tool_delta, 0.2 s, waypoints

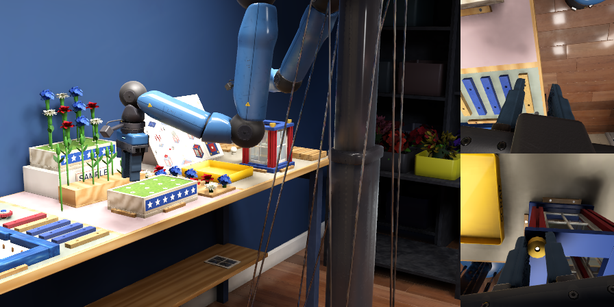R 68 387 2490, 0 100 0, 37 0 93, 24. L -273 416 1678, -6 100 1, 60 4 -80, 33. Base. Camera 1425, 0 21 98, 100 0 0

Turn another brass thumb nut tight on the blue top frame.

R499500499500500499515 L500500500 B500500500
